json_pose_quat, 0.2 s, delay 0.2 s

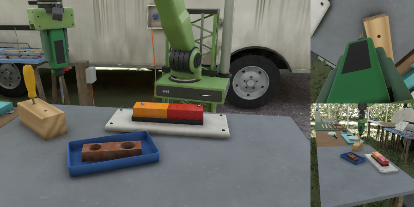R 807 -205 225, 0 0 -100, 90 -44 1, 41. Base. Camera 1456 319 383, -88 -31 -35, -33 95 -1
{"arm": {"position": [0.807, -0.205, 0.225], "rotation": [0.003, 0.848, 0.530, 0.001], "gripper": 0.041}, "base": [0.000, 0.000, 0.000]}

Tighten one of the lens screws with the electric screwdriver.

{"arm": {"position": [0.758, -0.116, 0.229], "rotation": [0.002, 0.848, 0.530, -0.004], "gripper": 0.032}}
